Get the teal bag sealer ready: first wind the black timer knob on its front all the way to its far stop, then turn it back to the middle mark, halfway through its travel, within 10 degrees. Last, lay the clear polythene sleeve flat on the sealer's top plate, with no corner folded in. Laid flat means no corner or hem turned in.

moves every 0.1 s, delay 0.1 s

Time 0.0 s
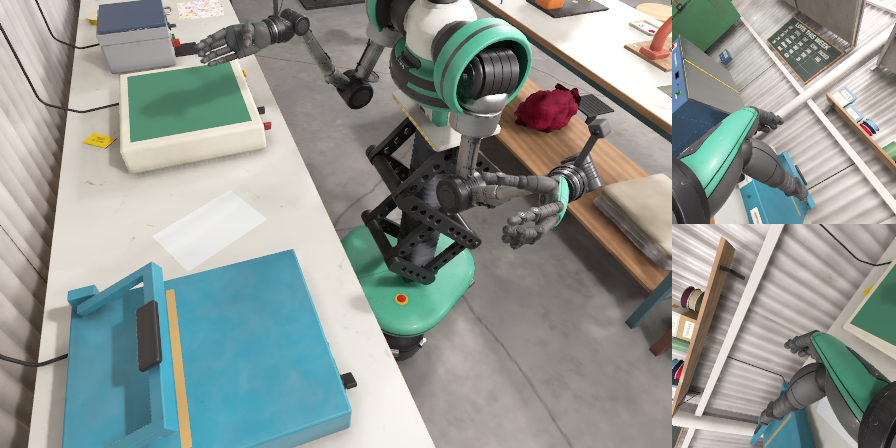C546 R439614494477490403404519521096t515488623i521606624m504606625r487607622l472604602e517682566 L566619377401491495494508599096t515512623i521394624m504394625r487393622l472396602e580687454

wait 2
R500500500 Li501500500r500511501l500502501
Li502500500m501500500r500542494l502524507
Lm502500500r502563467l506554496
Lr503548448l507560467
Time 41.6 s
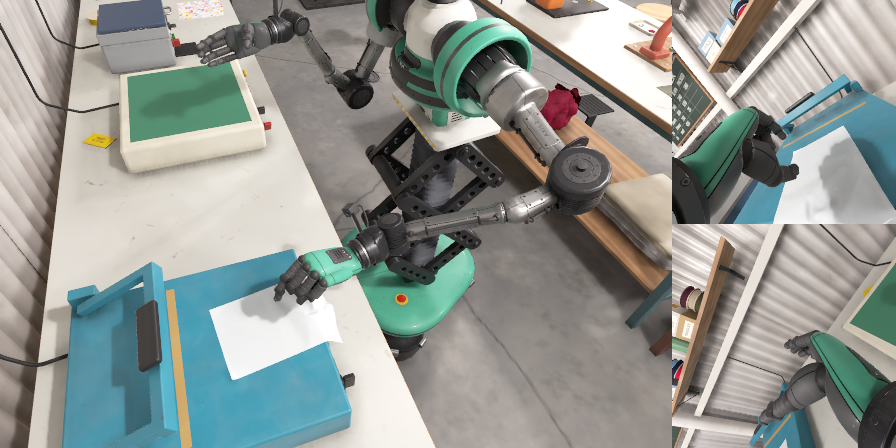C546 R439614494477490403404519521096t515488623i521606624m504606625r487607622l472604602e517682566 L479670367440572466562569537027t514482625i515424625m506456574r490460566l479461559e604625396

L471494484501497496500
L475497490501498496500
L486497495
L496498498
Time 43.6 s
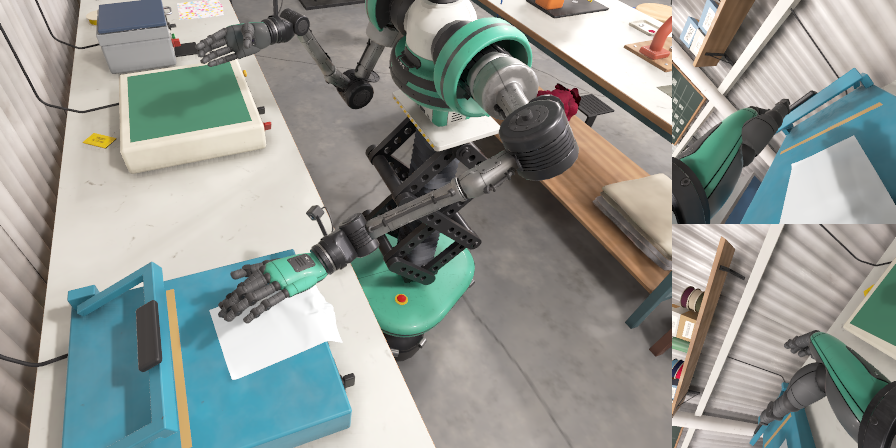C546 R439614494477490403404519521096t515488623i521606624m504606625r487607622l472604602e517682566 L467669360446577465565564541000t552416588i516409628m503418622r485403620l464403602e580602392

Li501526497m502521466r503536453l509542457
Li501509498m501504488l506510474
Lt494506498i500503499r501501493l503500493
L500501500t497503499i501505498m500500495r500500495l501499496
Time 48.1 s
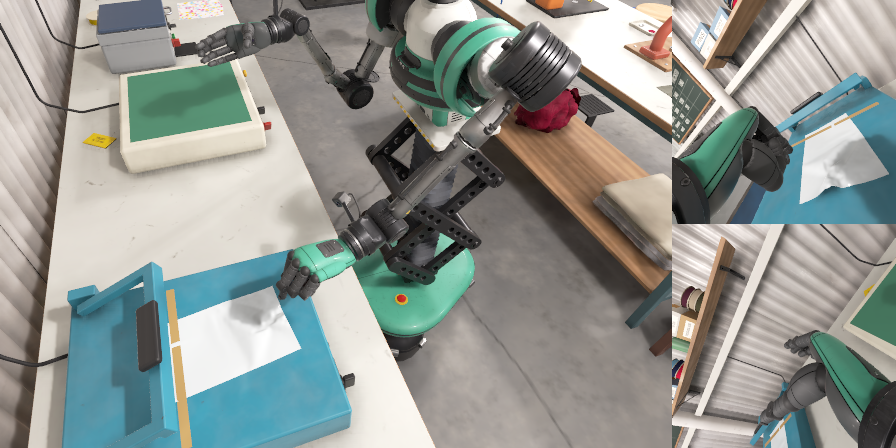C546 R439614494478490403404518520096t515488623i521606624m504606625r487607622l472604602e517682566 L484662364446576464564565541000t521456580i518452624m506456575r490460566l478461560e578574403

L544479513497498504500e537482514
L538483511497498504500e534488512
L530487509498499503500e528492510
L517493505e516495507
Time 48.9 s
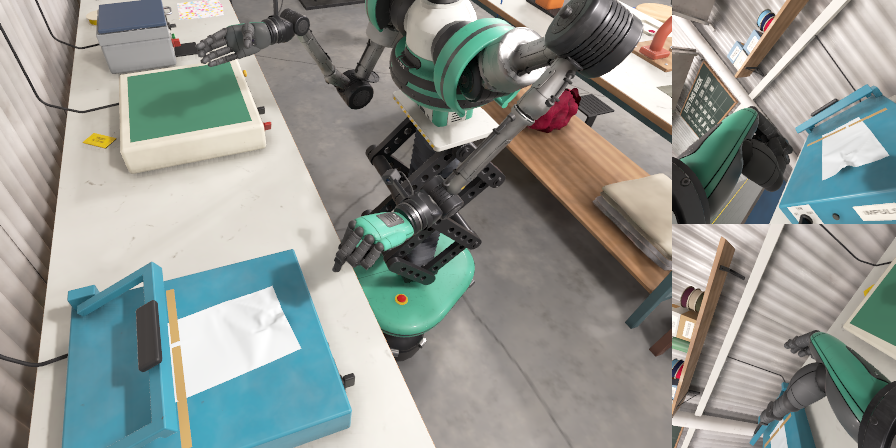C546 R439614494477490403404519521096t515488623i521606624m504606625r487607622l472604602e517682566 L503653370442571460558571540000t521456580i518452624m506456575r490460566l478461560e592568408

L501499500t500499506i499492502m500500503
Lt498507527i499474505m499496520r500501511l501502503
Lt496530542i499459503m498475542r499492536l501501523
Lt495548534i503457499m498451543r498458553l497478545
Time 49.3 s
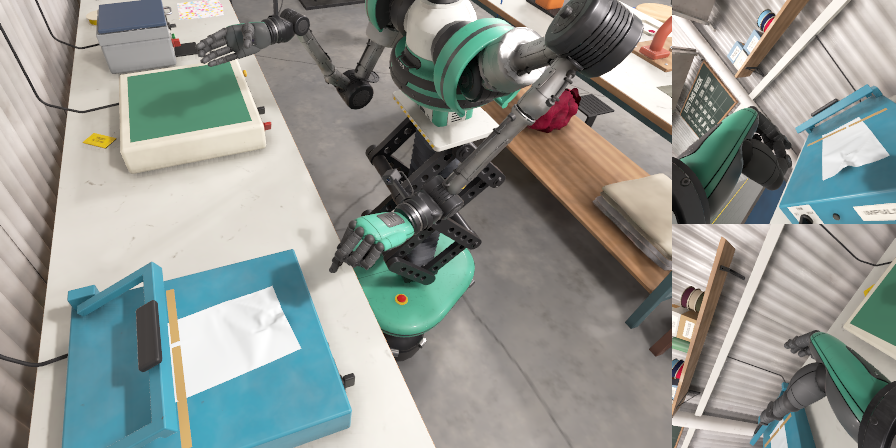C546 R439614494477490403404518521096t515488623i521606624m504606625r487607622l472604602e517682566 L503653370442571460558571540010t519464609i517428629m505451600r490461583l479464568e592568408

Lt496547514i502468496m499445526r498441541l493442539
Lt498527500i504480495m500468508r499447516l494438515
Lt499512498m500483500r500472500l498461496
Lr500488497l500485494
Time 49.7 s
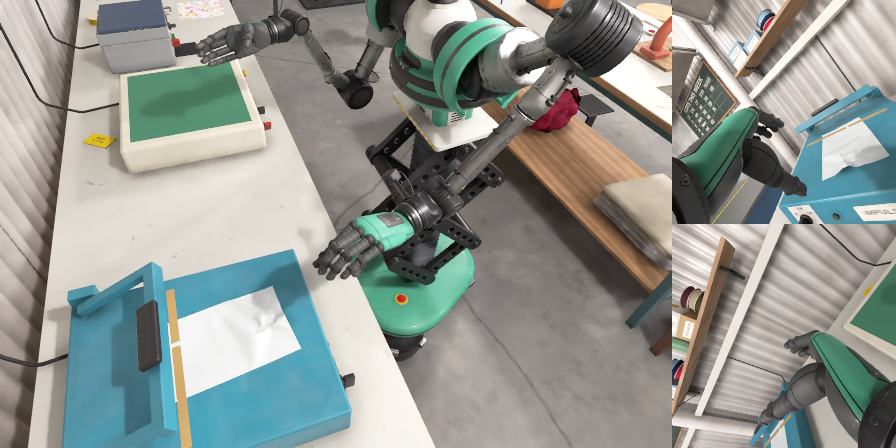C546 R439614494477490403404519521096t515488623i521606624m504606625r487607622l472604602e517682566 L503653370442571460558571540095t515509624i520399626m504399626r487401624l472405606e592568408

Ll500495497
hold
Lr500499500l500498499
hold
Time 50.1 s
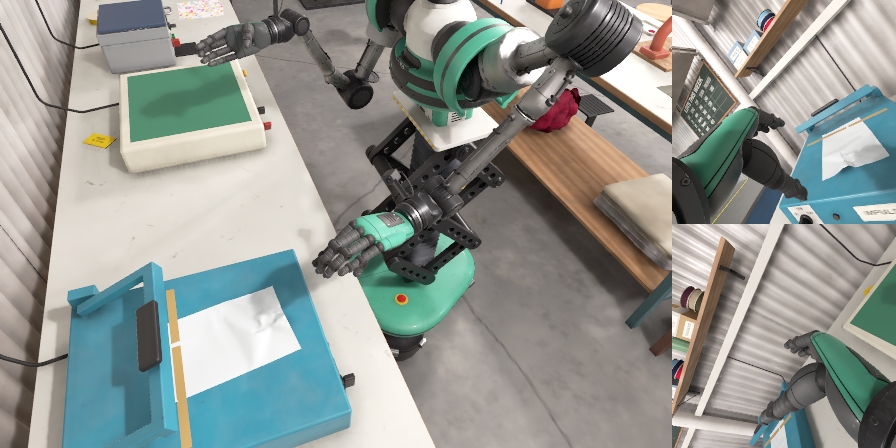C546 R439614494477490403404519521096t515488623i521606624m504606625r487607622l472604602e517682566 L503653370442571460558571540096t515512623i521399626m504394625r487393621l472398604e592568408

hold
hold
hold
hold
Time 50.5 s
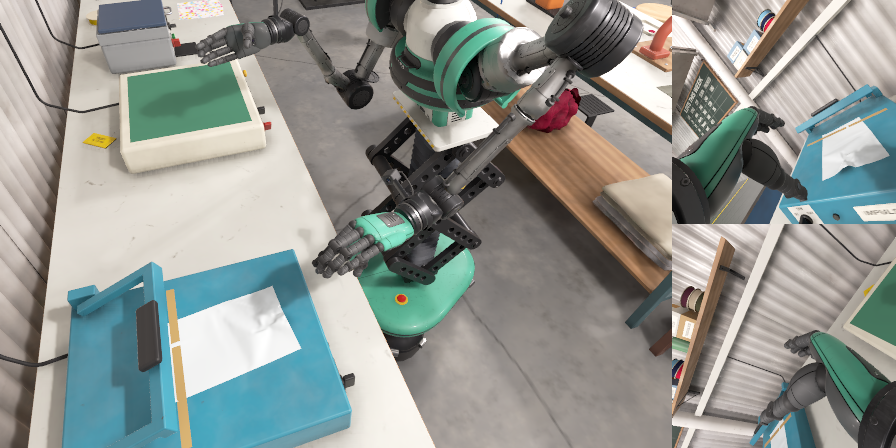C546 R439614494477490403404519521096t515488623i521606624m504606625r487607622l472604602e517682566 L503653370442571460558571540096t515512623i521399626m504394625r487393621l472396602e592568408

hold
hold
hold
hold
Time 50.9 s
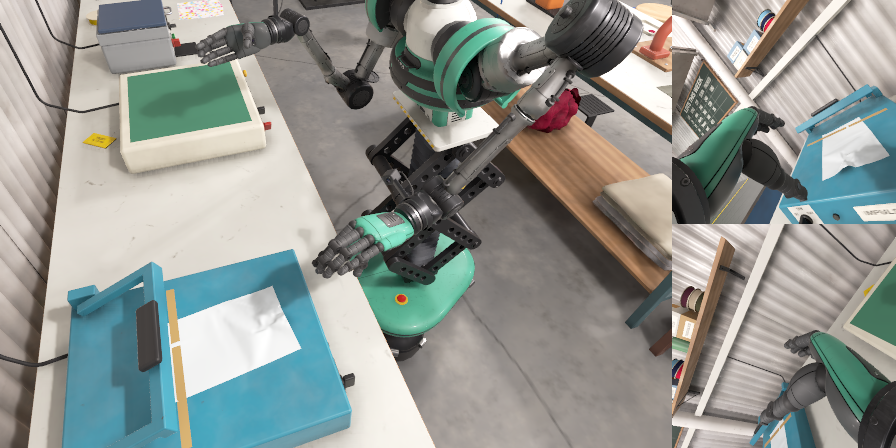C546 R439614494477490403404519521096t515488623i521606624m504606625r487607622l472604602e517682566 L503653370442571460558571540096t515512623i521399626m504394625r487393621l472396602e592568408

done
